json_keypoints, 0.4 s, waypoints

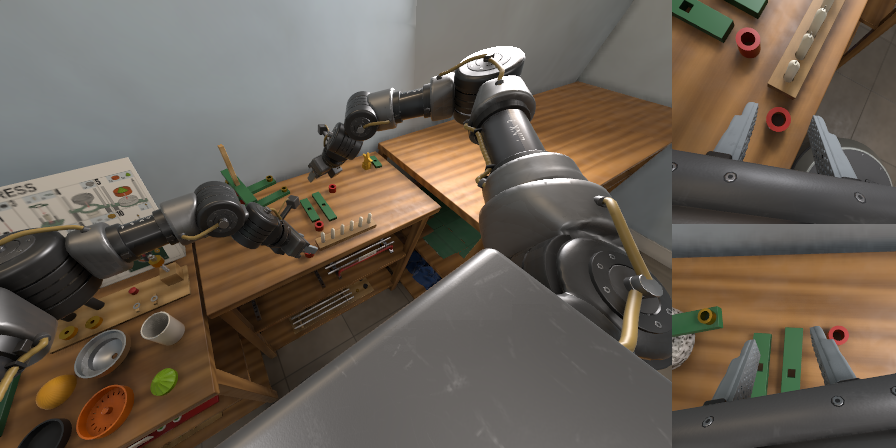R 663 -325 125, 58 10 -81, 18 -98 0, 52. L 474 -173 66, 10 -54 -84, -98 -19 0, 52. Camera 115 -44 592, 54 -35 -76, -54 -84 0
{"right": {"points": [593.6, -337.4, 222.3, 656.3, -289.4, 125.0, 668.9, -360.5, 124.9]}, "left": {"points": [461.9, -108.4, 166.5, 439.0, -179.7, 66.2, 509.7, -166.2, 66.2]}}

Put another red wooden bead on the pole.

{"right": {"points": [621.0, -409.7, 150.9, 678.2, -361.4, 50.4, 692.2, -432.3, 50.3]}, "left": {"points": [459.4, -116.9, 163.4, 436.7, -188.1, 62.8, 507.4, -174.3, 62.9]}}
